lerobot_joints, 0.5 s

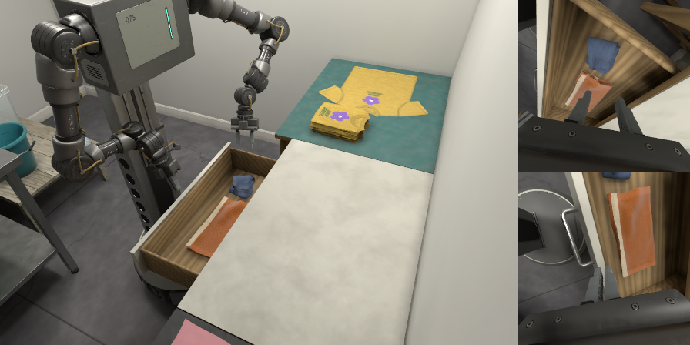R joints -5 19 -84 112 82 -70 -96, 204 -108 827, 29 6 -95, 94 14 30, 6. L joints 44 52 -108 117 -14 -37 55, 310 205 863, 21 -38 -90, 89 45 1, 44. Torso joints 930. Base. Camera 1054 -723 1772, -44 60 -67, 82 56 -3
{"right_j1.pos": -5.1, "right_j2.pos": 19.4, "right_j3.pos": -83.8, "right_j4.pos": 112.5, "right_j5.pos": 81.7, "right_j6.pos": -70.0, "right_j7.pos": -96.5, "right_grip.pos": 5, "left_j1.pos": 44.4, "left_j2.pos": 51.8, "left_j3.pos": -107.9, "left_j4.pos": 117.3, "left_j5.pos": -14.2, "left_j6.pos": -37.5, "left_j7.pos": 54.9, "left_grip.pos": 40, "t1.pos": 930.4, "forward.pos": 0.0, "left.pos": 0.0, "turn_left.pos": 0.0}

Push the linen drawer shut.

{"right_j1.pos": -15.2, "right_j2.pos": 18.0, "right_j3.pos": -77.2, "right_j4.pos": 95.3, "right_j5.pos": 57.2, "right_j6.pos": -47.6, "right_j7.pos": -74.0, "right_grip.pos": 0, "left_j1.pos": 43.7, "left_j2.pos": 55.2, "left_j3.pos": -107.7, "left_j4.pos": 117.9, "left_j5.pos": -11.1, "left_j6.pos": -33.9, "left_j7.pos": 52.5, "left_grip.pos": 40, "t1.pos": 930.5, "forward.pos": 0.0, "left.pos": 0.0, "turn_left.pos": 0.0}
